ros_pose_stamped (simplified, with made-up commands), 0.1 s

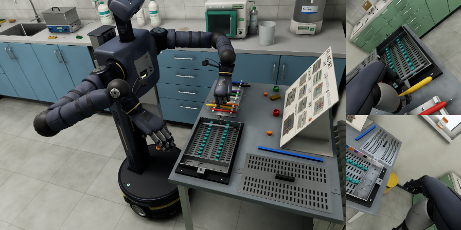R 460 -401 1082, 0 0 -100, 100 0 0, 96, tips 15 -12 123, 21 106 124, 4 106 125, -13 107 122, -28 104 102. L 513 15 960, 0 0 -100, -16 99 0, 0, tips 15 -35 124, 16 -56 126, 7 -44 65, -10 -42 59, -21 -41 53. Base. Camera 913 -904 1707, -47 63 -61, 85 51 -13
right_pose: {position: {x: 0.4604, y: -0.4012, z: 1.0823}, orientation: {x: 0.707, y: 0.707, z: 0.000, w: 0.000}}
right_gripper: {position: 0.0960}
right_thumb: {thumb_x: 0.0150, thumb_y: -0.0120, thumb_z: 0.1231}
right_index: {index_x: 0.0211, index_y: 0.1056, index_z: 0.1242}
right_middle: {middle_x: 0.0040, middle_y: 0.1063, middle_z: 0.1253}
right_ring: {ring_x: -0.0125, ring_y: 0.1067, ring_z: 0.1216}
right_little: {little_x: -0.0281, little_y: 0.1044, little_z: 0.1022}
left_pose: {position: {x: 0.5130, y: 0.0147, z: 0.9602}, orientation: {x: 0.082, y: -0.997, z: 0.002, w: 0.002}}
left_gripper: {position: 0.0000}
left_thumb: {thumb_x: 0.0151, thumb_y: -0.0354, thumb_z: 0.1242}
left_index: {index_x: 0.0159, index_y: -0.0564, index_z: 0.1259}
left_middle: {middle_x: 0.0067, middle_y: -0.0441, middle_z: 0.0651}
left_ring: {ring_x: -0.0097, ring_y: -0.0416, ring_z: 0.0587}
left_little: {little_x: -0.0214, little_y: -0.0410, little_z: 0.0529}
base: {forward: 0.0000, left: 0.0000, turn_left: 0.000}

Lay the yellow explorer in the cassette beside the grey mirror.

right_pose: {position: {x: 0.4602, y: -0.4013, z: 1.0822}, orientation: {x: 0.707, y: 0.707, z: 0.000, w: 0.000}}
left_pose: {position: {x: 0.5214, y: -0.0322, z: 0.9555}, orientation: {x: 0.082, y: -0.997, z: 0.010, w: 0.001}}
left_thumb: {thumb_x: 0.0152, thumb_y: -0.0427, thumb_z: 0.1222}
left_index: {index_x: 0.0169, index_y: -0.0488, index_z: 0.1235}
left_middle: {middle_x: 0.0066, middle_y: -0.0439, middle_z: 0.0656}
left_ring: {ring_x: -0.0099, ring_y: -0.0411, ring_z: 0.0593}
left_little: {little_x: -0.0207, little_y: -0.0402, little_z: 0.0534}
